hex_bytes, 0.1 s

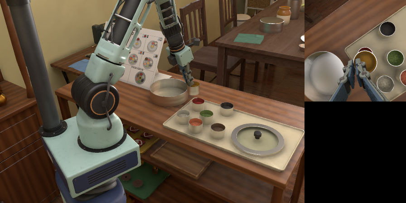R 123 625 1203, 27 94 20, 54 3 -84, 5. Base. Camera 1617, -3 51 86, 100 6 0

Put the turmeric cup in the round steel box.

7E56CC80182B7FF79DFFF800800800
